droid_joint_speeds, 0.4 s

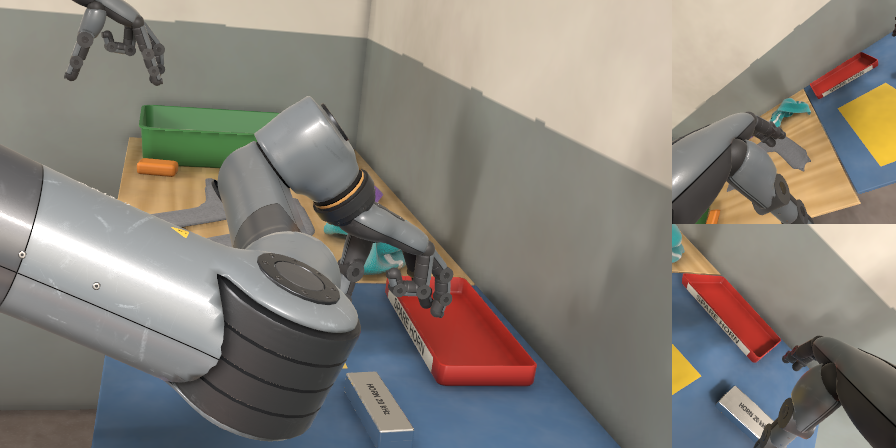R joints 60 37 -66 108 30 -87 78, 593 -1 132, 6 -4 -100, 100 0 6, 96, tips 17 -13 122, 29 106 123, 6 107 125, -13 40 67. L joints -22 61 58 130 81 -96 11, 372 493 302, 0 0 -100, -100 0 0, 96, tips 17 13 122, 29 -106 123, 6 -107 125, -13 -40 67. Torso joints 624. Camera 183 -753 494, 39 87 -30, 92 -38 10

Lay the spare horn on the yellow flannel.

[-0.07, -0.03, 0.08, -0.05, 0.06, -0.11, 0.19, 0.00, 0.000, 0.000, 0.000, 0.000, 0.000, 0.000, 0.000, 0.000, 0.000, 0.000, 0.000, 0.000, 0.00, 0.00, 0.00, 0.00, 0.00, 0.00, 0.00, 0.00, 0.000, 0.000, 0.000, 0.000, 0.000, 0.000, 0.000, 0.000, 0.000, 0.000, 0.000, 0.000, 0.000]
